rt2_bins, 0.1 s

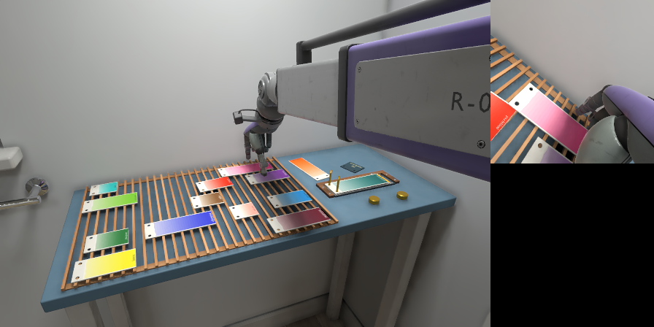R 803 -44 40, -10 0 -100, 100 0 -10, 63, tips 15 -9 122, 16 102 119, 7 36 86, -9 31 78, -18 32 70. Base. Camera 142 208 396, 84 -29 -45, -33 -95 -1

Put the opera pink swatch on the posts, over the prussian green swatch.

0 129 130 128 128 128 128 117 128 131 128 128 125 129 128 128 128 128 128 128 128 128 128 128 128 128
